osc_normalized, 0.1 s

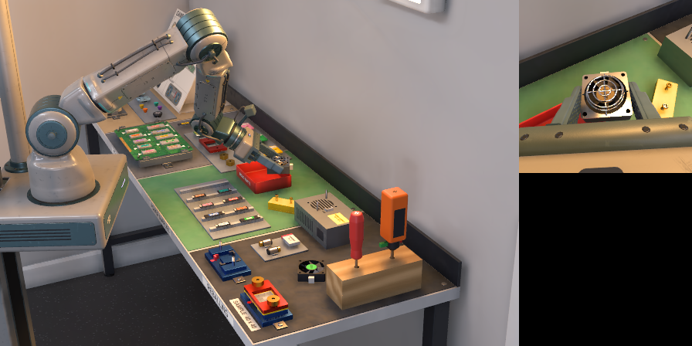R 556 289 85, 82 -1 -57, -2 -100 0, 60. Base. Camera 556 -1690 943, -2 91 -41, 100 1 -3

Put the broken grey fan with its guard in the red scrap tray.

[-0.043, 0.077, -0.017, -0.001, 0.000, 0.114, 0.02, 0.000, 0.000, 0.000]
